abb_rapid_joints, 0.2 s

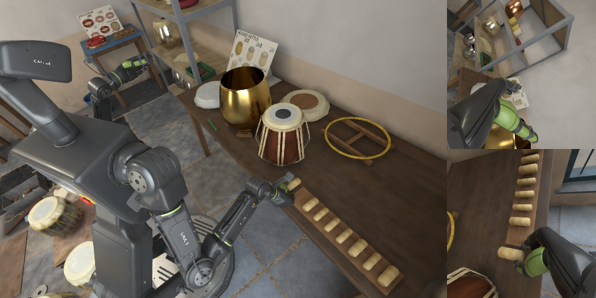R joints -26 16 30 120 10 -71 134, 323 -488 61, 83 1 -55, -41 -67 -62, 11, tips 16 29 124, 15 65 125, 6 45 63, -10 42 57, -22 41 51. L joints 29 28 -8 140 18 -71 126, 491 160 491, 65 -75 11, -76 -63 17, 96, tips 15 12 123, 21 -106 124, 4 -106 125, -13 -107 122, -28 -104 102. Torso joints 421. Base. Camera -114 -544 821, 54 40 -74, 41 -89 -17
T_ROB_R: MoveAbsJ [-25.9,15.6,30.5,120.3,10.3,-70.8,133.5], vmax, fine, tool0;
T_ROB_R: g_MoveTo 10.7;
T_ROB_R: Set_thumb [15.6,29.2,124.3];
T_ROB_R: Set_index [14.9,64.9,125.3];
T_ROB_R: Set_middle [6.4,44.8,63.3];
T_ROB_R: Set_ring [-10.2,41.8,56.6];
T_ROB_R: Set_little [-21.6,41.3,51.3];
T_ROB_L: MoveAbsJ [29.2,28.0,-8.5,140.4,18.4,-71.1,125.5], vmax, fine, tool0;
T_ROB_L: g_MoveTo 96.0;
T_ROB_L: Set_thumb [15.0,12.0,123.1];
T_ROB_L: Set_index [21.1,-105.7,124.2];
T_ROB_L: Set_middle [4.0,-106.2,125.3];
T_ROB_L: Set_ring [-12.6,-106.9,121.5];
T_ROB_L: Set_little [-28.2,-104.4,102.2];
Set_torso [421.2];
Set_base [0.0,0.0,0.0];

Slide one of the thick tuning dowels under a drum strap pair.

T_ROB_R: MoveAbsJ [-27.2,15.9,35.5,119.2,27.6,-67.6,131.8], vmax, fine, tool0;
T_ROB_R: g_MoveTo 0.0;
T_ROB_R: Set_thumb [17.6,49.8,117.4];
T_ROB_R: Set_index [18.5,42.8,117.5];
T_ROB_R: Set_middle [6.4,44.7,62.4];
T_ROB_R: Set_ring [-10.4,42.1,56.5];
T_ROB_R: Set_little [-21.2,41.3,51.2];
T_ROB_L: MoveAbsJ [29.0,28.0,-8.5,140.4,18.4,-71.0,125.5], vmax, fine, tool0;
